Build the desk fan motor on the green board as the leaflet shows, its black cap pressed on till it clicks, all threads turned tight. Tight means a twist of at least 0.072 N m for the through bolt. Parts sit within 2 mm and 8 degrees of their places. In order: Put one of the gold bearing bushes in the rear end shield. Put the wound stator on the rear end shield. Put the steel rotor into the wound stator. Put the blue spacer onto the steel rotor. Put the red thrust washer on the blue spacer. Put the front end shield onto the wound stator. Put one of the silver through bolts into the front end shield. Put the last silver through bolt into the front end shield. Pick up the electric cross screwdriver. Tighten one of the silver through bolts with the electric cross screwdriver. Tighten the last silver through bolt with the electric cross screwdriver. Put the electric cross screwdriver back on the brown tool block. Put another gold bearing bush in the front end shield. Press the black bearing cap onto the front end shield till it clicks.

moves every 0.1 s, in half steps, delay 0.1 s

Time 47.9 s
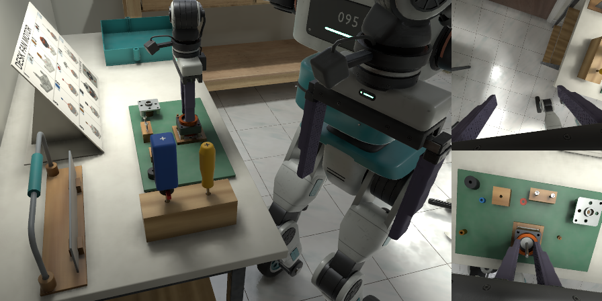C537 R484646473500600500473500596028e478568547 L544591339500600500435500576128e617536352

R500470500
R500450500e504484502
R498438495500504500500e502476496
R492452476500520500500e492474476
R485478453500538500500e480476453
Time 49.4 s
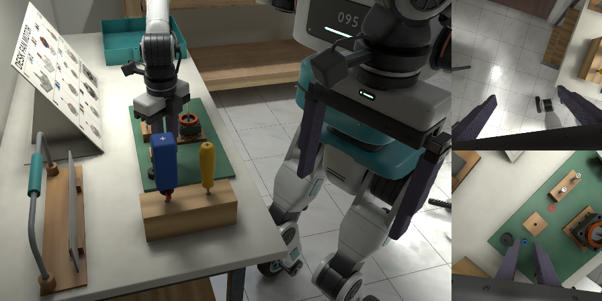C537 R473653438500600501562499578028e469565510 L544591339500600500435500576128e617536352

R500500500497500501500
hold
hold
hold
R499512502
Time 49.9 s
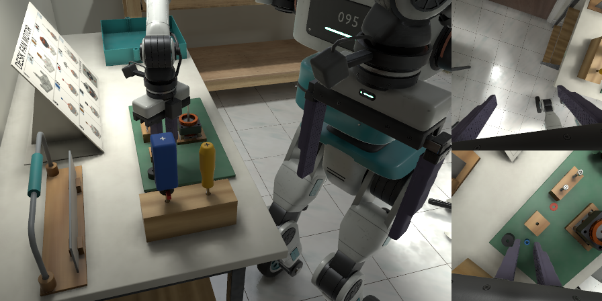C537 R472653438500600500564500577028e469565510 L544591339500600500435500576128e617536352

R499524502
R500528500e500504491
R500524500
R500514500
hold
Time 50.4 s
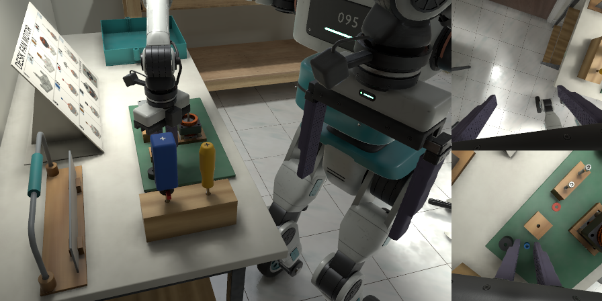C537 R472659438500600500564500577028e469566509 L544591339500600500435500576128e617536352

hold
hold
hold
R500500500500500500480
hold
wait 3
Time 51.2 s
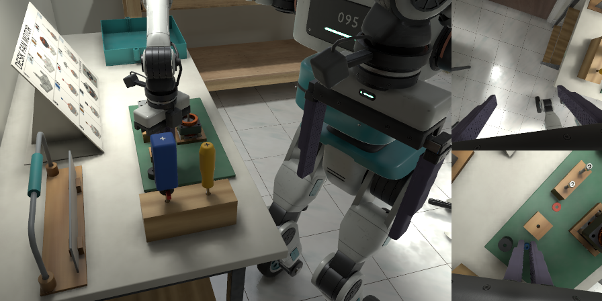C537 R472659438500600500564500577012e469567509 L544591339500600500435500576128e617536352

hold
R500492500
R502480501
R506464512500490500500
R510454531502474501500
R516444554503458499500
R522440570501444498500
